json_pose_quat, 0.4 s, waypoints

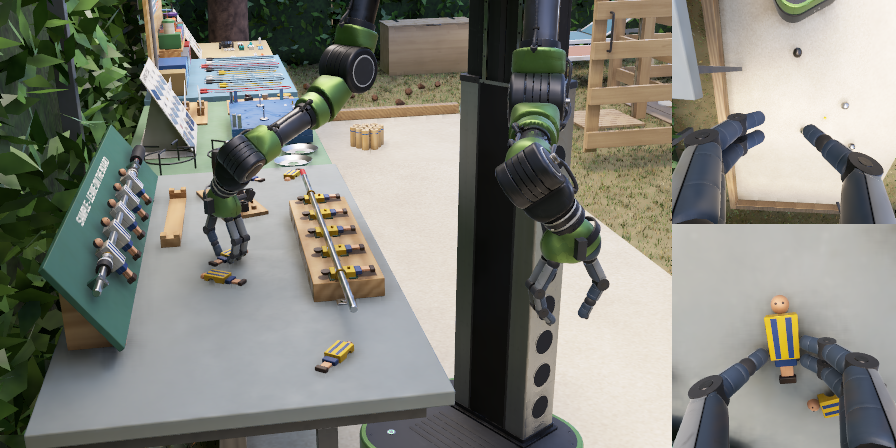R 538 -235 837, 0 0 -100, -20 98 0, 33, tips 0 -25 145, 12 25 146, -12 25 147. L 383 540 935, 0 0 -100, -87 50 0, 41, tips 0 30 146, 12 -29 147, -12 -29 146. Base. Camera 1357 1241 1514, -57 -75 -35, -79 61 -3
{"right": {"position": [0.538, -0.235, 0.837], "rotation": [0.001, 0.099, -0.995, 0.002], "gripper": 0.033, "thumb": [0.000, -0.025, 0.145], "index": [0.012, 0.025, 0.146], "middle": [-0.012, 0.025, 0.147]}, "left": {"position": [0.383, 0.540, 0.935], "rotation": [0.001, 0.500, -0.866, -0.001], "gripper": 0.041, "thumb": [0.000, 0.030, 0.146], "index": [0.012, -0.029, 0.147], "middle": [-0.012, -0.029, 0.146]}, "base": [0.000, 0.000, 0.000]}

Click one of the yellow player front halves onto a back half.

{"right": {"position": [0.538, -0.235, 0.842], "gripper": 0.012, "thumb": [0.000, -0.015, 0.143], "index": [0.012, 0.017, 0.145], "middle": [-0.012, 0.017, 0.145]}, "left": {"gripper": 0.042, "thumb": [0.000, 0.029, 0.146], "index": [0.012, -0.029, 0.146], "middle": [-0.012, -0.028, 0.146]}, "base": [0.000, 0.000, 0.001]}
